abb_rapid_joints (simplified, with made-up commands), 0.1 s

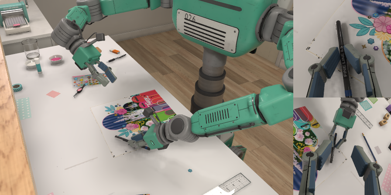R joints 82 31 100 83 130 62 -80, 546 -29 218, -19 82 -55, 89 37 26, 34. L joints 95 35 50 101 35 -1 50, 543 88 27, 31 -75 -59, -92 -39 0, 9. Torso joints 240. Base. Camera 937 612 682, -53 -61 -58, -76 65 0
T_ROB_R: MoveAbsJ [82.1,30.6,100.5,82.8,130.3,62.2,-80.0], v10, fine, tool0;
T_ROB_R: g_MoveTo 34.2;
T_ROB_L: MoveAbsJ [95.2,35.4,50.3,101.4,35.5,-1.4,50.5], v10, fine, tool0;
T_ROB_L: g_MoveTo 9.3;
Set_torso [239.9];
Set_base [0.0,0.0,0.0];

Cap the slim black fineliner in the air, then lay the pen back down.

T_ROB_R: MoveAbsJ [82.1,30.6,100.5,82.7,130.4,62.3,-80.0], v10, fine, tool0;
T_ROB_L: MoveAbsJ [93.6,35.5,51.0,100.7,35.0,-1.2,49.9], v80, fine, tool0;
T_ROB_L: g_MoveTo 0.0;
Set_base [0.1,-0.1,0.0];
